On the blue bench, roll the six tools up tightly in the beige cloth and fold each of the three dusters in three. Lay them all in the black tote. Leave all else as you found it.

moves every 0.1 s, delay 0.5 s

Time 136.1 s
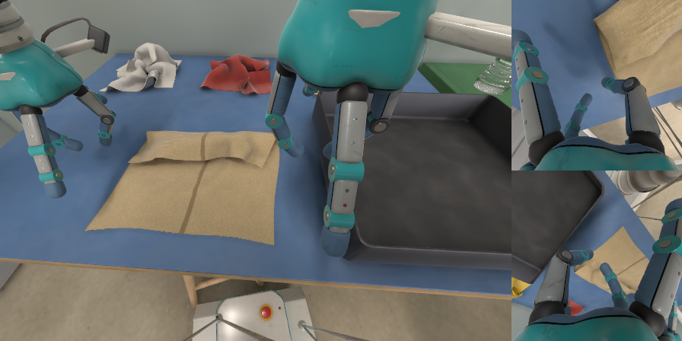C552 R513536288500600500400500509019t500484623i596500608m500516623r408500612e580476314 L435549307501600500596500528024t500519623i595500610m500481623r404500608e375477271 E491552

L493492499500493500500
L496496499500496500500
L499498499
hold
hold
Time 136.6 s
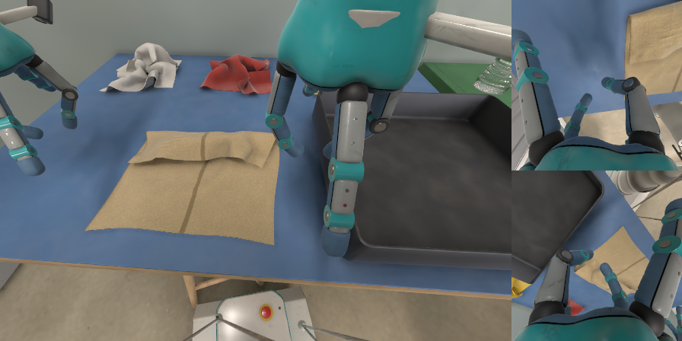C552 R513536288500600500400500509019t500484623i596500608m500516623r408500612e580476314 L428542307500600500585500553024t500519623i595500610m500481623r404500608e370473267 E491552

Rt500497501i499500501m500503501r497500497
Rt500484505i494500506m500516505r502500502
Rt500463505i485500511m500536505r511500507
Rt500452500i480500513m500549500r517500510
Rt500462496i482500510m500543495r516500508
Rt500476495
Rt500490497m500512496
hold
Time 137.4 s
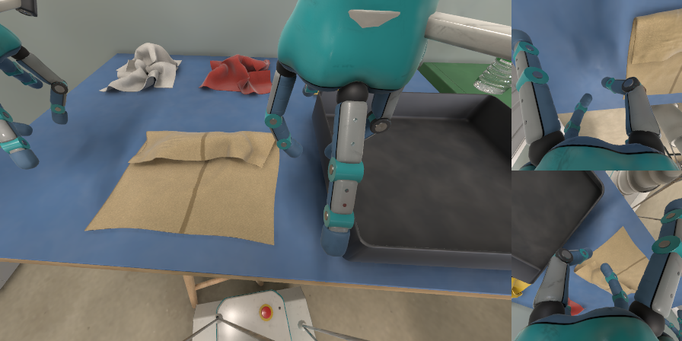C552 R514536284500600500400500507036t500475626i594500611m500524626r409500613e580475311 L427541301500600500582500558024t500519623i595500610m500481623r404500608e371472259 E491552

Rt500499499
R497499501500498500500t500508500i490500501m500492500r510500501
R492499505500495500500t500507501i495500502m500497501r505500502
R486498510500491500500t500507502i489500503m500490503r511500503
R480498514500486500500t500502499i497500499m500497499r503500499
